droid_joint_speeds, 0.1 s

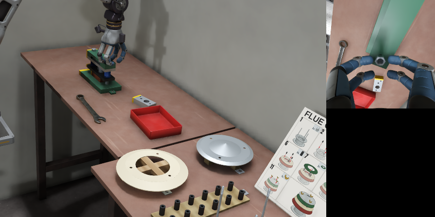R joints -4 25 99 0 56 -20, 848 42 978, 0 0 -100, 91 41 0, 28, tips 19 -22 130, 18 22 130, -18 21 130, -18 -21 130. Torso joints 359. Camera 25 -1435 1650, 54 71 -45, 83 -55 10

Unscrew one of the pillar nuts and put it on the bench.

[-0.04, -0.04, 0.07, -0.08, 0.03, 2.27, 0.78, 0.000, 0.000, 0.000, 0.000, 0.000, 0.000, 0.000, 0.000, 0.000, 0.000, 0.000, 0.000, 0.000]
